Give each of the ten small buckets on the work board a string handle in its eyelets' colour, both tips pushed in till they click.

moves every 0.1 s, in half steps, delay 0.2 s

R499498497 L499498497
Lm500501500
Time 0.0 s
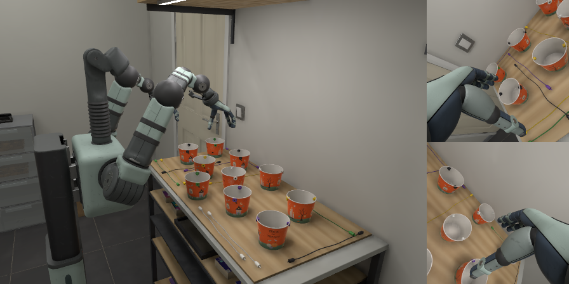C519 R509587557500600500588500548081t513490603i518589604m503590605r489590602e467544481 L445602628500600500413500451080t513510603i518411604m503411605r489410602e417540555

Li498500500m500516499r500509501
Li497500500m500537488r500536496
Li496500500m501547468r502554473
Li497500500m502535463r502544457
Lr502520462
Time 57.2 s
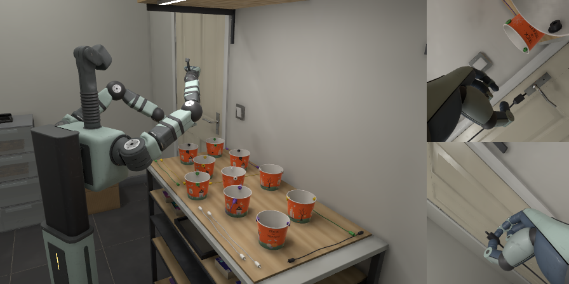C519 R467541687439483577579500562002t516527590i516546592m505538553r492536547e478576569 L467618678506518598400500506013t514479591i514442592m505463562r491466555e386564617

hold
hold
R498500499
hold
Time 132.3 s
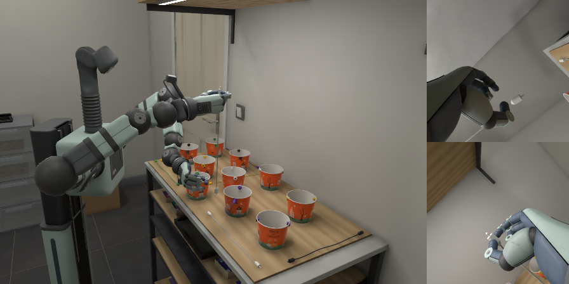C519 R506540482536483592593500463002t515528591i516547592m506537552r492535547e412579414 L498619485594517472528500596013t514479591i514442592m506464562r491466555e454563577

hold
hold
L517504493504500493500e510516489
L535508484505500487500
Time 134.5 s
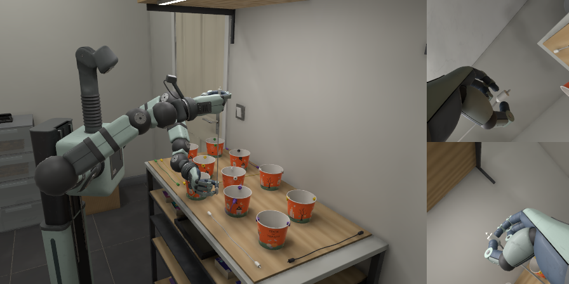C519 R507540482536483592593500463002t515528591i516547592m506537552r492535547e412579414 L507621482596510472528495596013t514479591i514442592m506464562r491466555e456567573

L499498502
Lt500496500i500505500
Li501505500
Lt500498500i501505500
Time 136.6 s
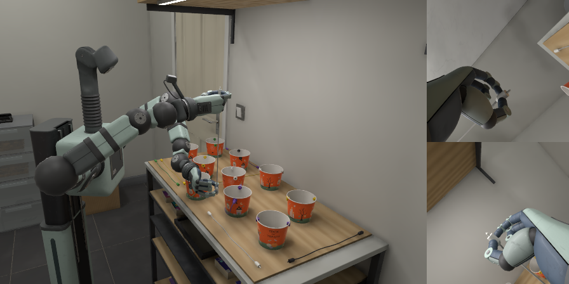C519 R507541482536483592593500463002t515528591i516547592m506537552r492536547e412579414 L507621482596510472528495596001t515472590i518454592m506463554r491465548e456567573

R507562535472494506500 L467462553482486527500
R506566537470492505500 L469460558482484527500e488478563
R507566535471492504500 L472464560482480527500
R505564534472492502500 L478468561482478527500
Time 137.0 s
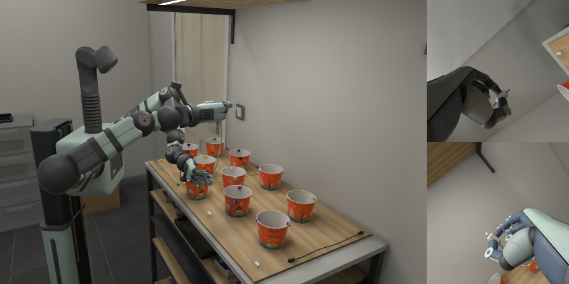C519 R508551487533498594594498467002t514528591i515547593m506537552r491536547e413578415 L502616489595522478520508598001t515472590i516454592m506462553r491464547e454562582

R503560535472494502500 L483470561482480527500
R502556537472494502500 L485472562482478527500
R501556538475494501500 L487476565484478528500
R500554536478494500500 L490480564485476526500
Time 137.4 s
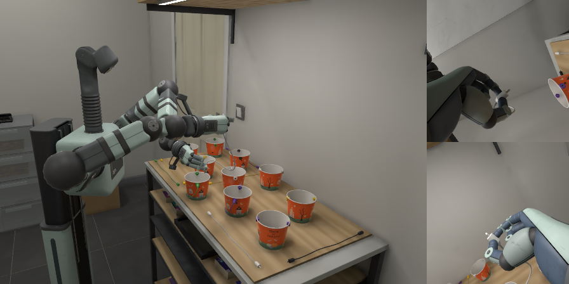C519 R510565494528518594596494473002t514528591i515547593m506537552r491536547e416576417 L497609502592538488503523597001t515472590i516454592m506462553r491464547e450558594

R500554536478494500500 L494484564485476526500
R501552534478492500500 L497486563485476526500
R498548535479492498500 L499486564487474527500e476492535
R497546537479494498500 L502488564487474525500e477494533
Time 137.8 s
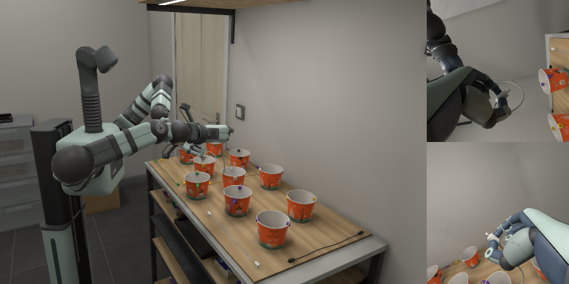C519 R510578501524535591597490478002t514528591i515547593m506537552r491536547e420574420 L495606516584554497482533593001t515472590i516454592m506462553r491464547e443552601

R497546537479494498500 L503492564487474525500e478496534
R497546537479494498500 L505496565487474525500
R495544536481494497500 L506498564487474525500
R495542536481494497500 L507498562487474525500
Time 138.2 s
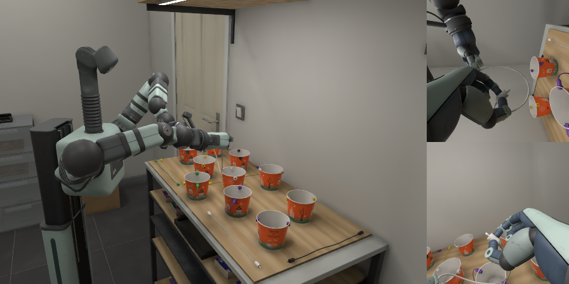C519 R510589508520549585598486485002t514528591i515547593m506537552r491536547e424571423 L496604529573568506459536584001t515472590i516454592m506462553r491464547e438551609

R496542534481494497500 L509500563487474525500
R495540536480494499500 L509502563487472525500
R497538537480494499500 L510506561488472523500
R497538537481496497500e531492531 L512508560490474524500
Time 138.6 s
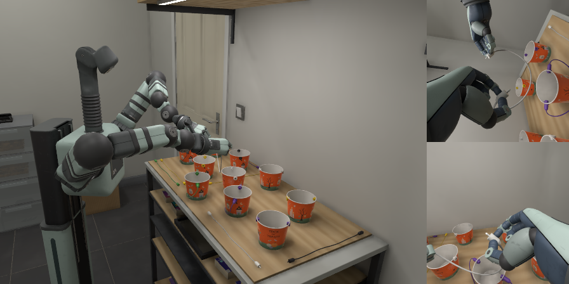C519 R510597515517558579598483491002t514528591i515547593m506537552r491536547e429568428 L497604541559580510440535572001t515472590i516454592m506462553r491464547e434551616

R496538534483496498500 L512510560490474524500
R495534536483494498500 L512512560489474526500
R496534534481496497500 L513514558490474524500
R495534536481496497500 L513516558490474524500e507518517
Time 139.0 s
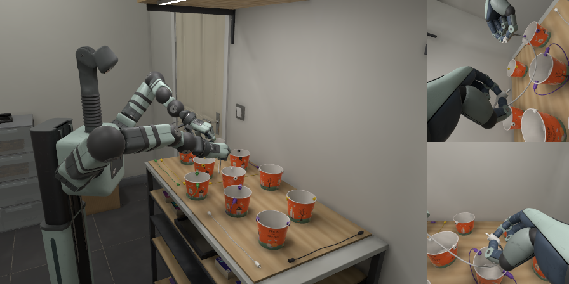C519 R510607523515570570598481498002t514528591i515547593m506537552r491536547e435566435 L499607555539591513420526553001t515472590i516454592m506462553r491464547e432553621

R497532537482496500500 L512518555490472524500e511518514
R498532535482496500500 L513522554489472526500
R498530535482496500500 L513524554491474527500
R498530535482496500500 L512526553492474525500
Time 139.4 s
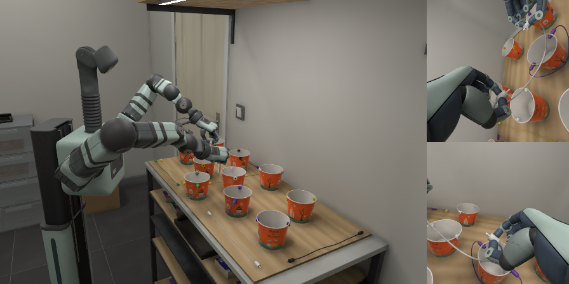C519 R509615530514578561598480504002t514528591i515547593m506537552r491536547e440563444 L501611568519598511407514535001t515472590i516454592m506462553r491464547e432556626

R500528536482498500500 L512528551490474524500
R499526538482498500500 L511530550490474524500
R499526538482498500500 L511532550492474525500
R501526538482498500500 L511536546492474525500
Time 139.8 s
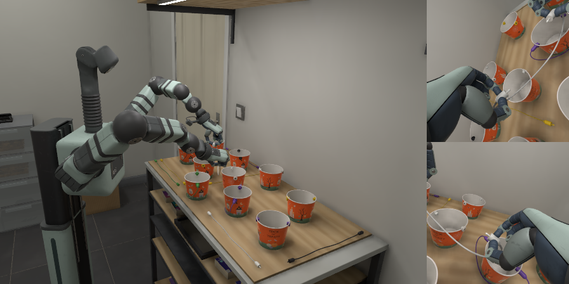C519 R510621536512585551598481508002t514528591i515547593m506537552r491536547e445561455 L503616577501600507402500518001t515472590i516454592m506462553r491464547e434559627

R502526537482498500500 L510540543491474527500
R503524535481500502500 L507542539489474526500
R504522536481500502500 L503542538490476524500
R503518530483500503500 L502536532493480519500
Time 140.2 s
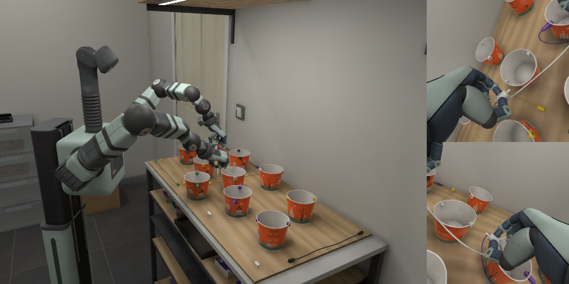C519 R510628545511592538598483513002t514528591i515547593m506537552r491536547e448559469 L506624589479598496402479497001t515472590i516454592m506462553r491464547e438563628

R502514523487500503500 L502528523495484515500
R499506511493502501500 L499516511497490510500t501484491i504517487
hold
L497498496
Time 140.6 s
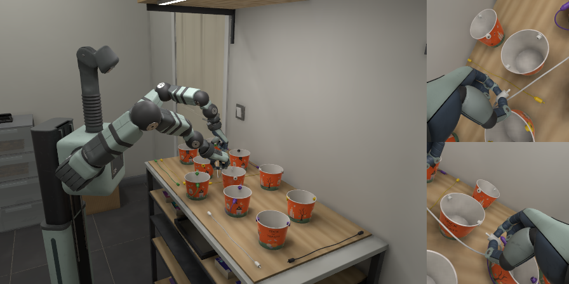C519 R511632551509596528598486514002t514528591i515547593m506537552r491536547e450560481 L506632595467593487407465485001t515472590i516454592m506462553r491464547e441566628

hold
R498498499i504483487
hold
L497498496
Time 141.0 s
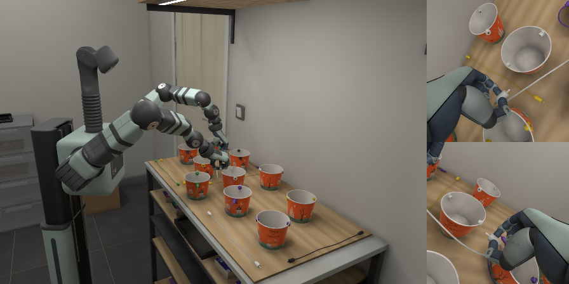C519 R511633552509596526598487514002t514528591i515547593m506537552r491536547e449560483 L506633596465592485409462483001t515472590i516454592m506462553r491464547e442567627

hold
L496498494
hold
hold
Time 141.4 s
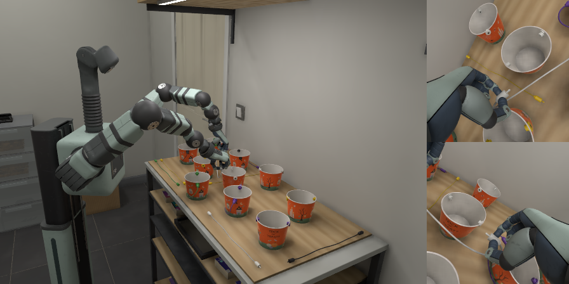C519 R512633552509596526598487514002t514528591i515547593m506537552r491536547e450560483 L507633596465592485409462483001t515472590i516454592m506462553r491464547e442567627

hold
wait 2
R508516497500504500500 L509518500495500497500
R521534499500510500500 L519542503490500497500
R534550504500514500500 L530558506486500497500
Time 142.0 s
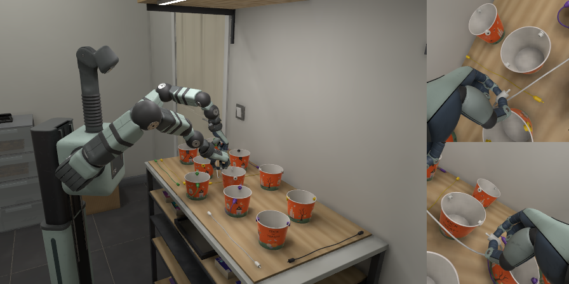C519 R512633552509596526598487514002t514528591i515547593m506537552r491536547e450560483 L506633596465592485409462483001t515472590i516454592m506462553r491464547e442567627

R542554505499514497500 L540562505486500497500
R546548507499510497500 L546552505490500497500
R546534507 L547538501
R539522506 L541522498
